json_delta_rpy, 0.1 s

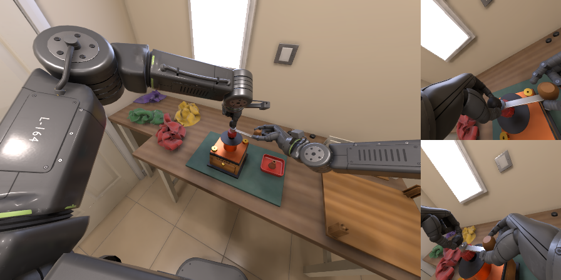R 545 -85 229, 22 91 -36, 97 -24 0, 18, tips 13 18 104, 13 61 105, 5 36 62, -8 34 56, -18 33 50. L 565 2 248, 0 0 -100, -99 -11 0, 12, tips 13 -23 104, 13 -55 105, 6 -38 53, -8 -36 47, -18 -35 43. Base. Camera 135 13 576, 70 13 -70, 18 -98 0

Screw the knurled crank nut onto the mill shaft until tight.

{"right": {"grip": 0.23}, "left": {"position": {"x": 0.0, "y": -0.2, "z": -1.5}, "grip": 0.00}}
